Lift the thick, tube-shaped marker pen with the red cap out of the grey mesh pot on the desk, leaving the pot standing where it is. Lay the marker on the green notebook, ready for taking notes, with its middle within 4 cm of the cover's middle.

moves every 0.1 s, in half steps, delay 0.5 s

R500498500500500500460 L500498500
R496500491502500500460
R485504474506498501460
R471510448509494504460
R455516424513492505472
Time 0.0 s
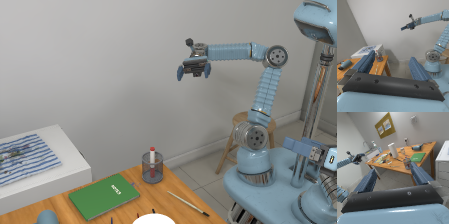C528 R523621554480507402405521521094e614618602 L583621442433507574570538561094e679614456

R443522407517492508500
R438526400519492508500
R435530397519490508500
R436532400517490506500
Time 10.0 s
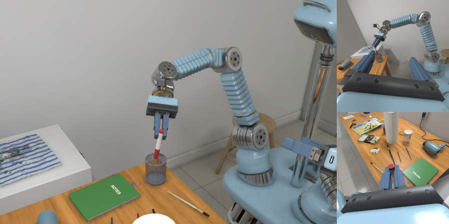C528 R496636471495555417403479492013e558611574 L583621442433507574570537561094e679615456

R479516473521484533500
R473518473524484532500
R467518472524484530500
R463520473524482530500
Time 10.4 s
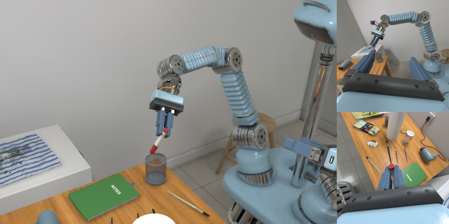C528 R496635466488565425412458477013e556611569 L583621442433507574570537561094e679615456

R459522472524480530500
R459524474524480530500
R454526475524480528500
R454532477526480528500
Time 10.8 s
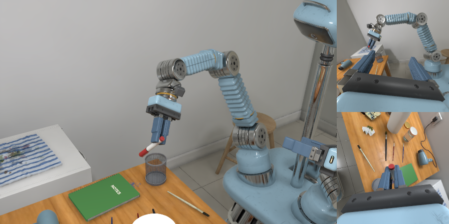C528 R492639461482572433424447463013e552613561 L583621442433507573570537561094e679615456

R453538479527480527500
R453542481527478527500
R454548486527478525500
R453550489527478525500
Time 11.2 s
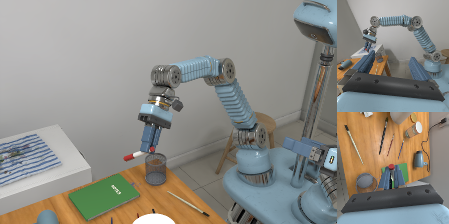C528 R484644456476578443442441444013e547617550 L583621442433507573570537561094e679615456

R459552493528478523500
R460552495528478523500
R466552498528478521500
R469550501531476519500
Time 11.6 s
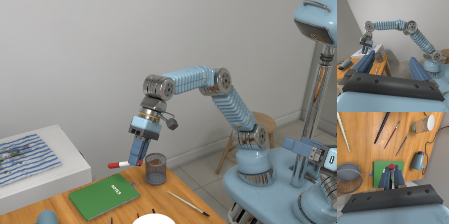C528 R473653452469584455463446425013e542623539 L583621442433507573570537561094e679615456

R476548507531476517500
R481544510533476516500
R488536516532478513500
R494530517534478512500
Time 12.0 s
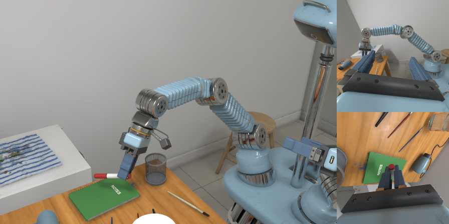C528 R467663451464586464480455413013e539628532 L583621442433507573570537561094e679615456

R498520518533478507500
R500514516534480504500
R498504516526484502500
R501500513520490500500
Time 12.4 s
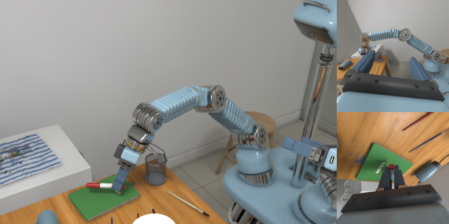C528 R462673452459588478501477403013e537632526 L583621442433507574570537561094e679615456

hold
R502496502504498499500
hold
R500498502500500500500
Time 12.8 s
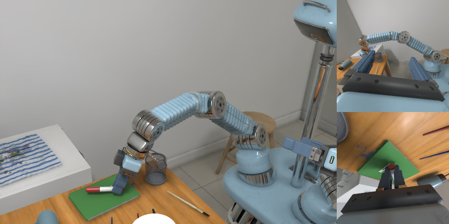C528 R462676455458590490513495401013e537636522 L583621442433507574570537561094e679615456

hold
R502500502
R502504502
R500506502
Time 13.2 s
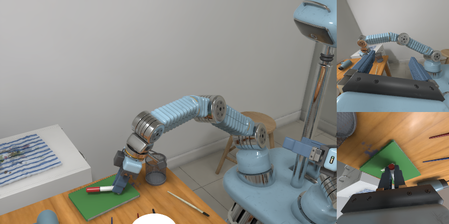C528 R462675456459591494515500401013e537638520 L583621442433507574570537561094e679615456

R500508502
R500506502
R502506502
R500498502
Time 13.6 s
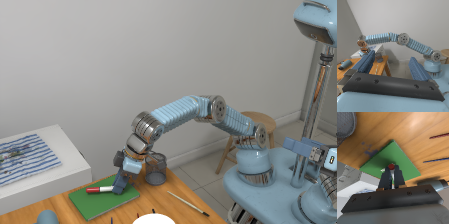C528 R462676456458591494515500401013e537637520 L583621442433507574570537561094e679615456

hold
hold
hold
hold
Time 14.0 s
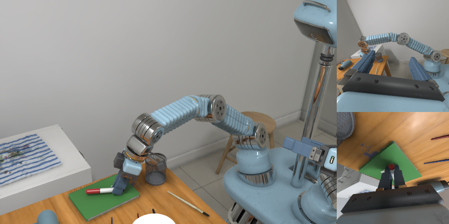C528 R462677456458591493515500401013e537637521 L583621442433507574570538561094e679615456

hold
R502498502500500500531
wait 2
R500498502
hold
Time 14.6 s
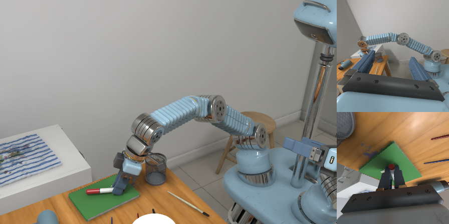C528 R462677456458591494515500401013e537637520 L583621442433507574570537561094e679615456

hold
hold
hold
hold
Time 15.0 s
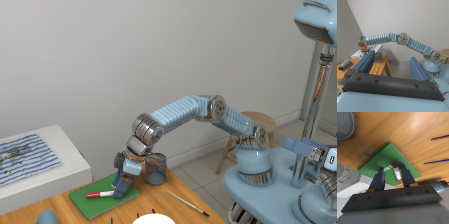C528 R462677456458591494515500401044e537637520 L583621442433507574570537561094e679615456

R503484503
R507466506
R515438514
R525422524
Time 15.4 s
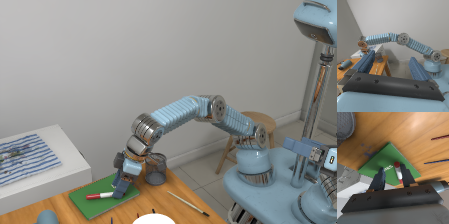C528 R462677456459591494515500401044e537637520 L583621442433507574570537561094e679615456

R536416533
R539424535
R534442532
R526462522
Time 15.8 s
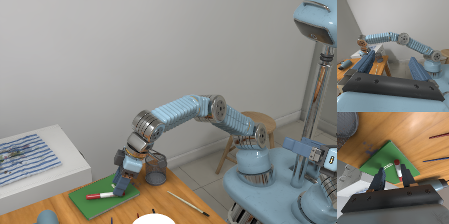C528 R464670457459591494515500401044e537637520 L583621442433507574570537561094e679615456

R513482513
hold
hold
hold
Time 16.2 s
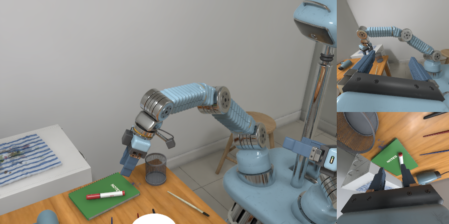C528 R470657463458591494515500401044e542629526 L583621442433507574570537561094e679615456

hold
hold
hold
hold
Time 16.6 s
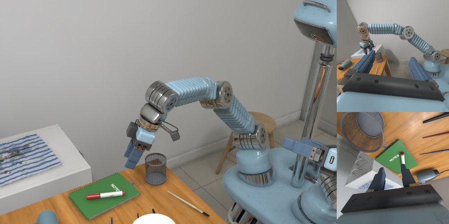C528 R471656464458591494515500401044e543627527 L583621442433507574570537561094e679615456

hold
hold
hold
hold
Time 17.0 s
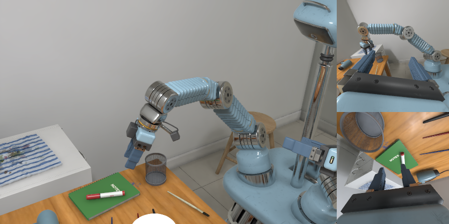C528 R471656464458591494515500401044e543627527 L583621442433507574570537561094e679615456

hold
hold
hold
hold
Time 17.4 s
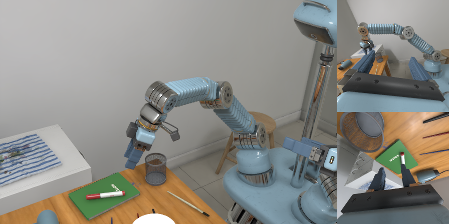C528 R471656464458591494515500401044e543627527 L583621442433507574570537561094e679615456

done
